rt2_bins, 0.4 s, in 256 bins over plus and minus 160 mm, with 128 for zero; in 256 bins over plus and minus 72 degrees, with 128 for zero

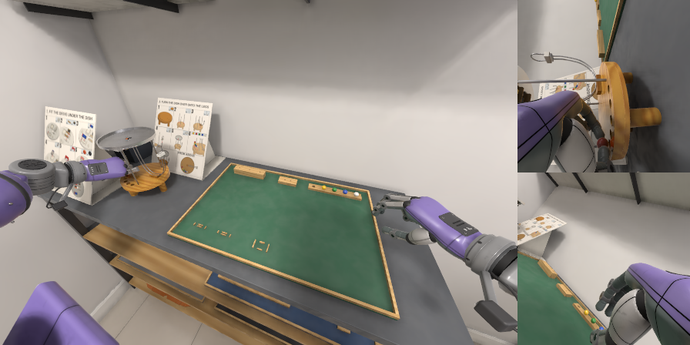R 536 -108 113, 44 43 -79, 57 55 62, 26, tips 15 26 124, 24 67 125, 6 68 125, -10 40 66. L 434 686 69, 64 50 -58, -67 73 -12, 3, tips 17 -33 106, 18 -59 107, 6 -44 65, -10 -42 57. Base. Head 26 35. Camera 180 38 432, 73 35 -58, 43 -90 0

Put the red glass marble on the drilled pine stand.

0 128 128 128 128 128 128 187 128 128 128 128 128 128 128 128 128 128 128 128 128 129 128 128 128 128 240 129 131 129 127 122 130 128 129 128 128 129 128 128 128 128 128 128
